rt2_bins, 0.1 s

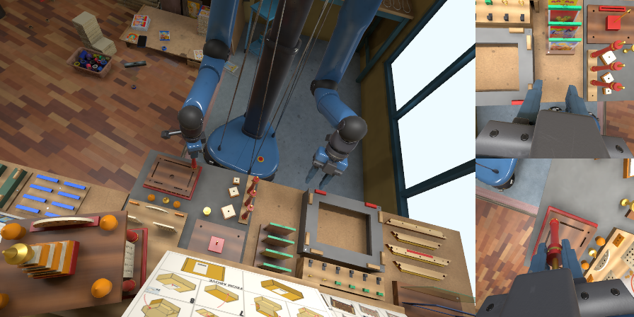R 581 -113 983, 0 0 -100, 76 65 0, 23. L 540 338 1092, 42 0 -91, 0 -100 0, 39. Base. Camera 960 129 1822, -46 -8 -89, -40 91 13

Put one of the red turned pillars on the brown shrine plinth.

0 128 128 127 128 128 128 255 128 128 128 128 128 128 150 128 128 128
